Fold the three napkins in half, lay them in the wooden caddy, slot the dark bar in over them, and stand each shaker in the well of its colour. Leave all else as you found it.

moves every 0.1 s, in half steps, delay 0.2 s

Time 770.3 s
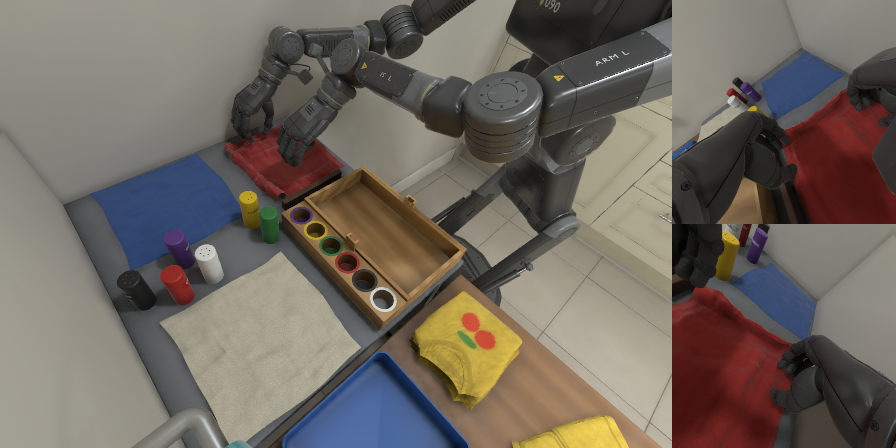C551 R463646437499600499424499435032t515523624i521570625m504570625r487571622l472573609e552597485 L491633406493599510580500560031t515476624i521429625m504430626r487429622l473427609e567571357

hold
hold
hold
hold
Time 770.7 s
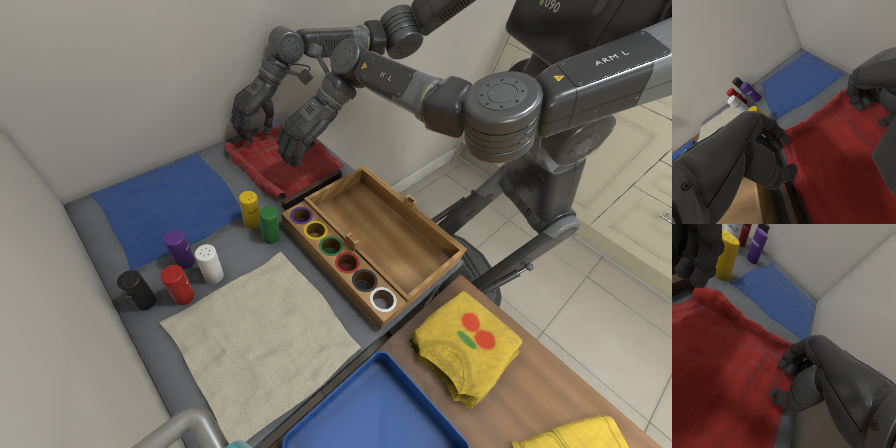C551 R463646437499600499424499435032t515523624i521570625m504570625r487571622l472573609e552597485 L491633406493599510580500560031t515476624i521429625m504430626r487429622l473427609e567571357

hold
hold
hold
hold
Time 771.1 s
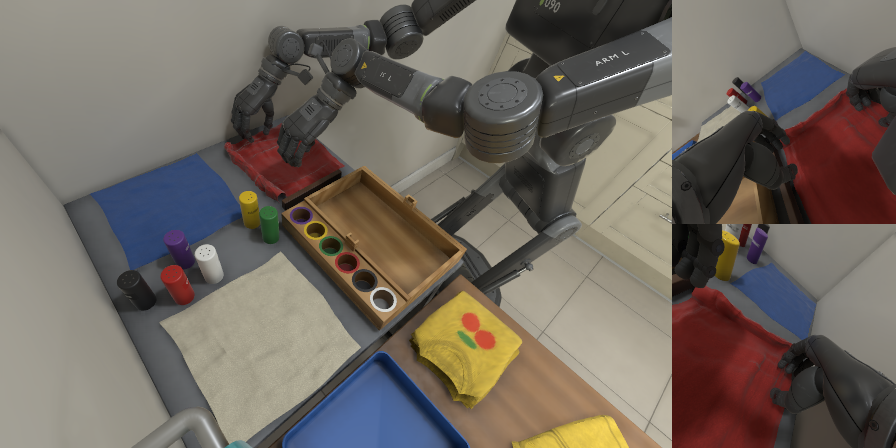C551 R463646437499600499424499435032t515523624i521570625m504570625r487571622l472573609e552597485 L491633406493599510580500560031t515476624i521429625m504430626r487429622l473427609e567571357

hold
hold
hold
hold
